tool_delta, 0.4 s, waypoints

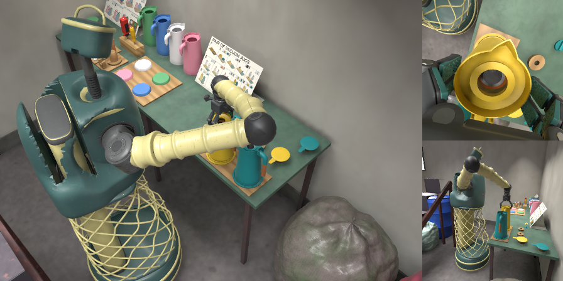R 25 1406 1372, 0 100 0, 69 0 73, 102. Base. Camera 1665, -1 75 66, 100 1 0

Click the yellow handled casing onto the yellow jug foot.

R502501506500500500490 B500500500
